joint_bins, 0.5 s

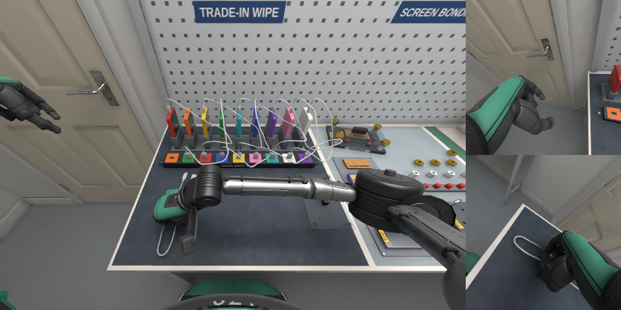R joints 60 18 -86 111 52 -57 7, 289 155 14, 0 2 -100, 9 100 2, 0, tips 18 39 107, 19 52 108, 6 44 64, -10 41 58, -22 41 52. L joints 115 101 -93 125 71 -74 66, 432 407 255, 16 -23 -96, -82 -57 0, 26, tips 15 -19 124, 15 -75 125, 7 -43 75, -10 -40 66, -21 -39 59. Torso joints 286. Base. Head 0 43. Camera 118 0 489, 67 0 -74, 0 -100 0

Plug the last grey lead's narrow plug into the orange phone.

148 124 151 136 142 109 149 0 128 128 128 128 128 128 128 128 128 128 128 128 128 128 128 128 128 128 128 128 128 128 67 128 128 128 128 128 128 128 128 128 128 128 128 128 128 128 128 128 128 128 128 128
